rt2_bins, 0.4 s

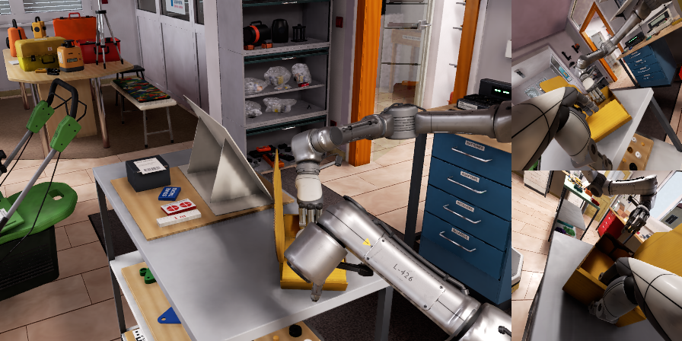R 671 -109 27, -1 5 -100, -5 100 5, 5, tips 17 39 134, 25 59 135, 7 60 134, -11 60 131. L 658 216 117, 2 -35 -93, -4 93 -36, 89, tips 10 2 133, 25 -104 137, 7 -104 135, -12 -104 131. Base. Camera 664 1046 692, 13 -91 -39, -99 -13 -2

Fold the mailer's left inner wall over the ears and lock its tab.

0 128 128 128 128 128 128 255 128 128 128 128 128 128 128 128 128 128 128 128 128 128 123 126 129 128 59 129 124 129 128 133 127 128 134 128 128 132 128 128 128 128
